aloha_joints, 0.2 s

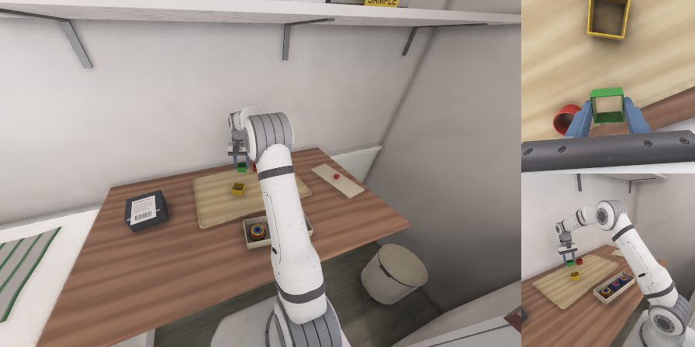R joints 3 36 75 0 69 16, 686 -28 63, 0 0 -100, 32 95 0, 43. Torso joints 396. Base. Camera 5 121 560, 74 -27 -62, -34 -94 0
[0.044, 0.635, 1.307, -0.001, 1.201, 0.285, 0.39, 0.396, 0.000, 0.000, 0.000]

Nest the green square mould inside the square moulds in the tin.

[0.052, 0.534, 1.411, -0.001, 1.199, 0.259, 0.38, 0.396, 0.000, 0.000, 0.000]
